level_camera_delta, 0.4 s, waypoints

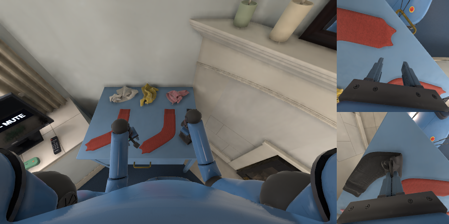R 114 730 326, -2 100 6, -65 3 -76, 6. L -221 736 278, 0 100 7, -83 4 -56, 51. Base. Head 0 56. Camera 979, 0 83 56, 100 0 0

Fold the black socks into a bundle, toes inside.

R523512532495488497501 L500500500 B500500500
